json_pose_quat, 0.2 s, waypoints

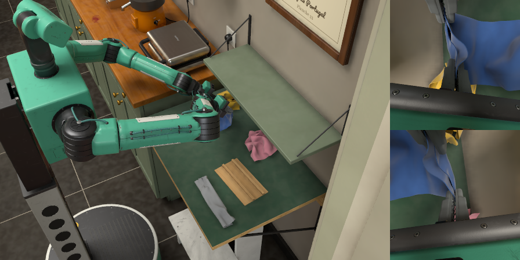R 741 -6 113, 75 14 -65, 66 0 75, 3. L 739 75 101, 70 -38 -61, -58 19 -79, 3. Base. Camera 25 -1251 1504, 28 63 -72, 89 -45 -5
{"right": {"position": [0.741, -0.006, 0.113], "rotation": [0.247, 0.623, 0.661, 0.338], "gripper": 0.003}, "left": {"position": [0.739, 0.075, 0.101], "rotation": [0.205, -0.500, 0.744, -0.393], "gripper": 0.003}, "base": [0.000, 0.000, 0.000]}

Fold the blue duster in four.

{"right": {"position": [0.726, -0.006, 0.110], "rotation": [0.237, 0.628, 0.664, 0.330]}, "left": {"position": [0.727, 0.075, 0.099], "rotation": [0.192, -0.507, 0.746, -0.387], "gripper": 0.000}}
